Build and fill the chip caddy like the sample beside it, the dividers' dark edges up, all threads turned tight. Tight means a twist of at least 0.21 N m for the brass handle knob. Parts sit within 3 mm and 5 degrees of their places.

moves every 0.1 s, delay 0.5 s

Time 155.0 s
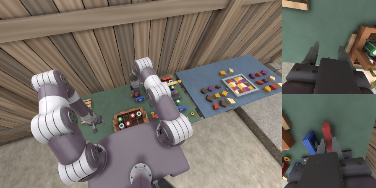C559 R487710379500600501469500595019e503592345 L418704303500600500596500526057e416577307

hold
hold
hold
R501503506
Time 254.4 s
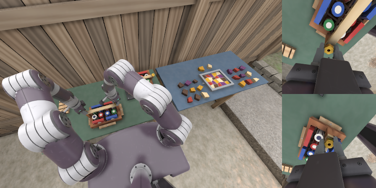C558 R450689341501600500577499436027e481574316 L391688323500600500557500418029e409568298

R500500498500534500500 L501500499500536500500
L501500499500515500500
R500500498500497500500 L501500499500499500500
R500501498500487500511e500501500 L501500499500489500510e497500503
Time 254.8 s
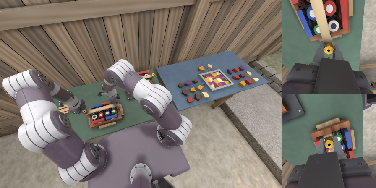C558 R450689341501600500505499400027e481574316 L391688323500600500478500402029e409568298

R500501498500470500500 L501500499500470500509
R500500499500453500500 L500500500500453500500
R501499500500445500500 L501499500500445500500
R502498500499443501500 L502498499500443500500
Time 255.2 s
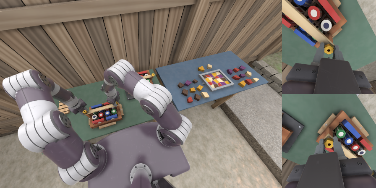C558 R450689341501600499466500406027e481574316 L391688323499600500440500420029e409568298

R502499500499443500500 L502498499500443501500
R502499500500443500500 L501499499500443501500
R501499499500443500500 L501499500500443500500
R501499499500443500500 L501499499500443500500
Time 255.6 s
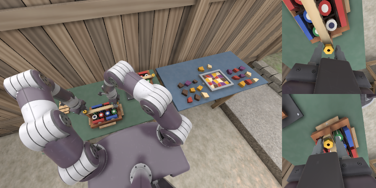C558 R450690340501600500515499401038e482575316 L391689323500600500484500401038e409569299

R501499499499444500500 L501499499500444500500
R501499499499444500500 L502499499500444500500
R501499500500444500500 L502499500500443500500
R501499500500443500500 L501499500499443500500
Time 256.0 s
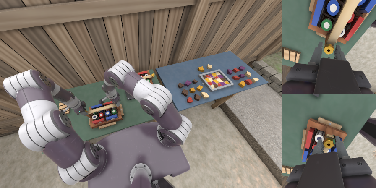C558 R450690341501600500582499443038e481575316 L391689323500600500562500421038e409569298

R501499499500443500500 L501499499499444500500
R501500499499443500500 L501499499500443501500
R502500499499443500500 L501499499500443501500
R502499500500443500500 L501499500500443500500
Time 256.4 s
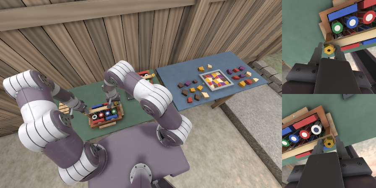C558 R450690340501600499598499521038e482575316 L391689323500600501600500491038e409569298

R501499500500444501500 L501499500500444500500
R501499499500443500500 L501499499500443500500
R502499499500443500500 L501499499500443501500
R501499499500443500500 L501498499500442501500
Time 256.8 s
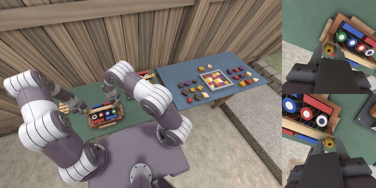C558 R450690340501600499551500586038e482575316 L391689323500600500575500567038e409569298

R501499499500443500500 L502498500500443500500
R501499499500443500500 L502499500500443500500
R502499499500443500500 L501500499500443500500
R502499500500443500500 L501499499500443501500
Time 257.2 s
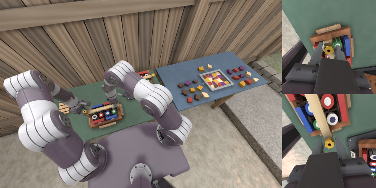C558 R450690340501600499473501596038e482575316 L391689323500600500503500600038e409569298

R501499500500443500500 L501499499500443501500
R501499499500444500500 L502499499500444500500
R501500499499450500500 L502499499500450500500
R502499499499459500500 L501499499500460501500
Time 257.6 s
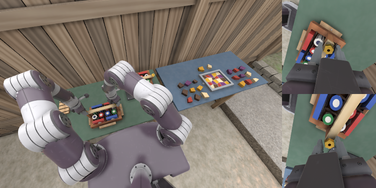C558 R450690340501600499411501546038e482575316 L391689323500600500429500571038e409569298

R502499500500475501500 L501499500500475501500
hold
R501499499500499500500
hold
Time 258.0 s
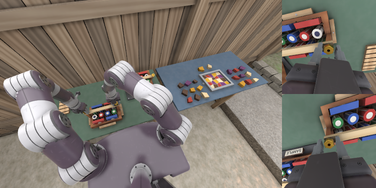C558 R450690340501600500405501468038e482575316 L391689323500600500400500498038e409569298

hold
R501500500500523500484 L501499499500523500484
R501500500500546500500 L502499499500546500500
R501499499501557500500 L501499499500557500500
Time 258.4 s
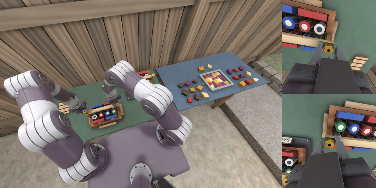C558 R450690341501600499419500441038e482575316 L391689323500600500405500468038e409569298

R501499499501558500500 L501499499500558500500
R502499499501558500493 L501499499500558500500
R502499499500558500500 L501499499500558499490
R502499499500558500500 L501499499500557499500
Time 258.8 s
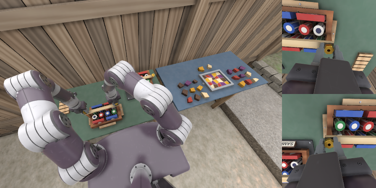C558 R450690341501600499409501459027e482575316 L391689323500600500401500489029e409569298

R502499499500558500500 L501499499500557500500
R502499499500558500500 L501499499500558500500
R502499499500557500500 L501499499500558500500
R502499499501558500500 L501499499500558500500
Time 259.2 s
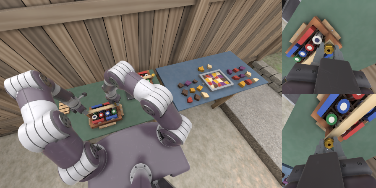C558 R450690340501600500408501540027e482575316 L391689323500600500425500566029e409569298

R502499499501557500500 L501499499500557500500
R502500498500558500500 L501499499500558500500
R502500498500558500500 L501499499500558500500
R502500498500558500500 L501499500500558500500
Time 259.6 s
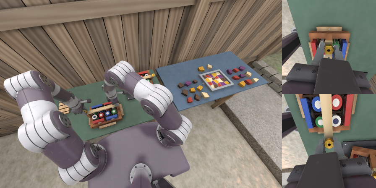C558 R450690341501600499468501595027e482575316 L392689323500600500498500600029e409569298

R502500498500557500500 L501499500500557500500
R502500498500559500500 L501499500500558499500
R502500498500559500500 L501499500500558499500
R502500498500558500500 L501499500501558499500
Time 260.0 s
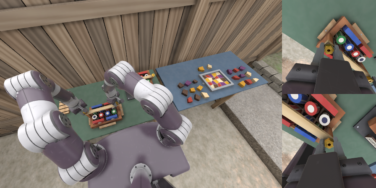C558 R450690341501600500549500587027e482575316 L391689323500600500573500569029e409569298

R502500498500557500500 L501499500501558500500
R502500498500557500500 L501499499501558500500
R501500498500558500500 L501499499500558500500
R501500498500558500500 L501499499500558500500
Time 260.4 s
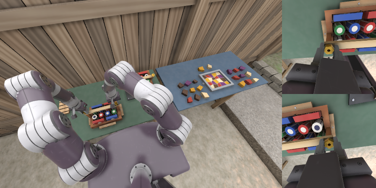C558 R450690341501600500597499523027e482575316 L391689323500600500600500494029e409569298

R501500498500558500500 L501499499500558500500
R501500498500558500500 L501499499500558500500
R501500498500557500500 L501499499501557500500
R501500498500550500500 L501499499500550500500
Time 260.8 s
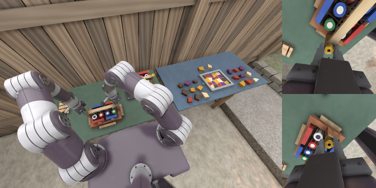C558 R450690341501600499583499444027e482575316 L391689323500600500562500422029e409569298

R501500498500541500500 L501499499500541500500
R501500498500521500500 L501499499500521500500
R501500499500497500511 L501499499500497500510
R501500499500472500500 L501499499500472500509
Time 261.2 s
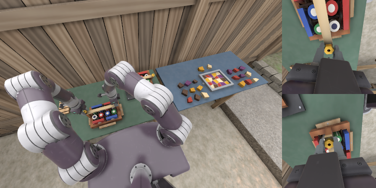C558 R450690341501600499514499401027e482576316 L391689323500600500484500401029e409569298

R501500499500453500500 L501499499500453500500
R501499499500444500500 L502499500500445500500
R501499499500443500500 L502499500500443500500
R501499499500444500500 L502499500500443500500
